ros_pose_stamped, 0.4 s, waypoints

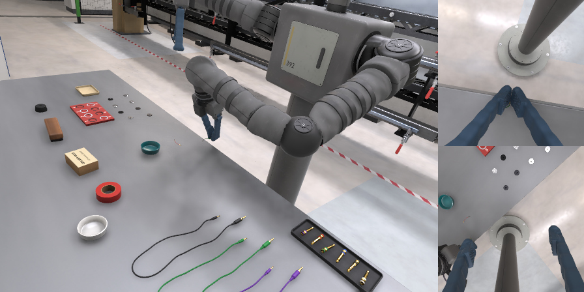R 386 -325 284, 0 0 -100, -47 -89 0, 124. L 361 -91 33, -34 -4 -94, -11 99 0, 0. Camera 916 579 524, -56 -64 -52, -80 59 14
right_pose: {position: {x: 0.3857, y: -0.3247, z: 0.2840}, orientation: {x: -0.971, y: 0.240, z: -0.002, w: 0.001}}
right_gripper: {position: 0.1240}
left_pose: {position: {x: 0.3612, y: -0.0907, z: 0.0325}, orientation: {x: 0.053, y: -0.984, z: 0.009, w: 0.173}}
left_gripper: {position: 0.0001}

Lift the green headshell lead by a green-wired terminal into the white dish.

right_pose: {position: {x: 0.3863, y: -0.3253, z: 0.2841}, orientation: {x: -0.971, y: 0.240, z: -0.002, w: 0.001}}
left_pose: {position: {x: 0.4370, y: -0.0720, z: 0.0725}, orientation: {x: 0.269, y: -0.946, z: 0.050, w: 0.176}}
left_gripper: {position: 0.0000}
